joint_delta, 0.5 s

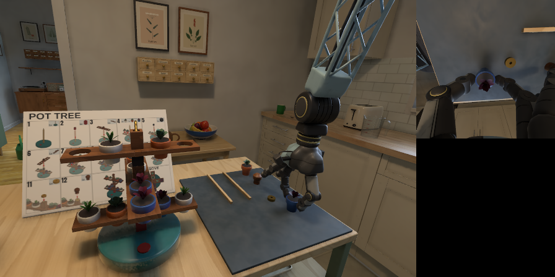R joints 13 38 -7 124 14 17 -12, 562 -171 53, 5 -1 -100, 94 -34 5, 40, tips 0 -34 176, 30 125 157, 0 29 179, -30 122 160. Torso joints 615. Camera 285 389 399, 75 -59 -29, -60 -80 5

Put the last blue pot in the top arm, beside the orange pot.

R467459480502492540525484t500509497i500487511m500486495r500488509
